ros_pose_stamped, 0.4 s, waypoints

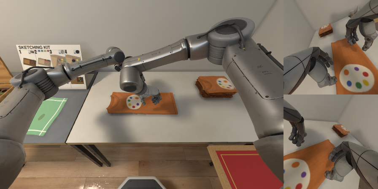R 535 -38 86, 6 4 -100, 39 -92 -1, 39, tips 14 23 134, 25 79 135, 7 78 136, -11 79 131. L 662 38 85, -17 0 -99, -26 97 4, 40, tips 14 -22 134, 25 -79 136, 6 -79 135, -11 -79 131. Base. Head 0 46. Camera 137 1 558, 69 0 -72, 0 -100 0
right_pose: {position: {x: 0.5352, y: -0.0385, z: 0.0857}, orientation: {x: -0.979, y: -0.199, z: -0.031, w: 0.014}}
right_gripper: {position: 0.0394}
right_thumb: {thumb_x: 0.0140, thumb_y: 0.0229, thumb_z: 0.1342}
right_index: {index_x: 0.0247, index_y: 0.0786, index_z: 0.1352}
right_middle: {middle_x: 0.0068, middle_y: 0.0784, middle_z: 0.1356}
right_ring: {ring_x: -0.0112, ring_y: 0.0789, ring_z: 0.1310}
left_pose: {position: {x: 0.6619, y: 0.0380, z: 0.0850}, orientation: {x: 0.132, y: -0.988, z: -0.011, w: 0.084}}
left_gripper: {position: 0.0401}
left_thumb: {thumb_x: 0.0140, thumb_y: -0.0224, thumb_z: 0.1338}
left_index: {index_x: 0.0250, index_y: -0.0788, index_z: 0.1357}
left_middle: {middle_x: 0.0064, middle_y: -0.0786, middle_z: 0.1355}
left_ring: {ring_x: -0.0111, ring_y: -0.0791, ring_z: 0.1310}
base: {forward: 0.0000, left: 0.0000, turn_left: 0.000}
head: {pan: 0.001, tilt: 0.805}

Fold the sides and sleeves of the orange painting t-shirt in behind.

right_pose: {position: {x: 0.5197, y: 0.0058, z: 0.0571}, orientation: {x: -0.997, y: -0.045, z: -0.068, w: -0.014}}
right_gripper: {position: 0.0388}
right_thumb: {thumb_x: 0.0141, thumb_y: 0.0227, thumb_z: 0.1342}
right_index: {index_x: 0.0246, index_y: 0.0781, index_z: 0.1352}
right_ring: {ring_x: -0.0111, ring_y: 0.0793, ring_z: 0.1309}
left_pose: {position: {x: 0.6545, y: 0.0055, z: 0.0585}, orientation: {x: -0.043, y: -0.996, z: 0.017, w: 0.072}}
left_gripper: {position: 0.0405}
left_thumb: {thumb_x: 0.0140, thumb_y: -0.0218, thumb_z: 0.1339}
left_index: {index_x: 0.0249, index_y: -0.0795, index_z: 0.1356}
left_middle: {middle_x: 0.0064, middle_y: -0.0788, middle_z: 0.1361}
left_ring: {ring_x: -0.0111, ring_y: -0.0792, ring_z: 0.1310}
base: {forward: 0.0000, left: 0.0002, turn_left: 0.000}
